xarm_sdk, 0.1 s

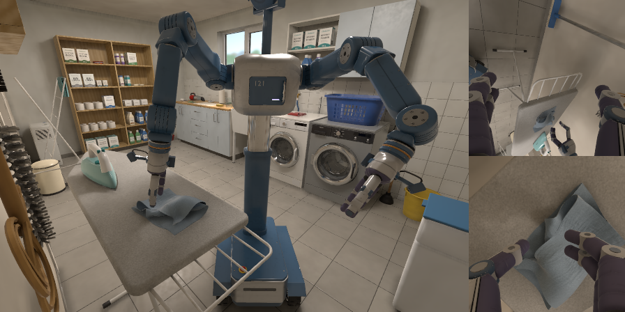R 587 -379 961, 3 -19 -98, -98 -18 0, 46, tips 0 -32 146, 12 31 147, -12 31 146. L 730 128 1012, 20 -57 -79, 75 -43 50, 126, tips 0 75 145, 12 -74 147, -12 -74 147. Camera 1152 -136 1296, -94 -1 -34, -1 100 0
right.set_servo_cartesian([586.9, -378.5, 960.7, 179.8, -11.3, -79.9])
right.set_gripper_position(312)
right.move_thumb(0.0, -32.1, 145.9)
right.move_index(11.5, 31.2, 146.6)
right.move_middle(-11.5, 31.4, 146.5)
left.set_servo_cartesian([729.7, 128.1, 1011.7, 147.6, 20.0, 47.9])
left.set_gripper_position(850)
left.move_thumb(0.0, 75.1, 145.4)
left.move_index(11.5, -74.1, 146.5)
left.move_middle(-11.5, -74.1, 146.5)

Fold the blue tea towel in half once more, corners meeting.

right.set_servo_cartesian([594.9, -359.4, 960.8, 179.9, -11.2, -81.5])
right.set_gripper_position(238)
right.move_thumb(0.0, -26.1, 145.9)
right.move_index(11.5, 26.3, 146.6)
right.move_middle(-11.5, 26.5, 146.5)
left.set_servo_cartesian([729.9, 128.0, 1011.9, 147.5, 20.1, 47.9])
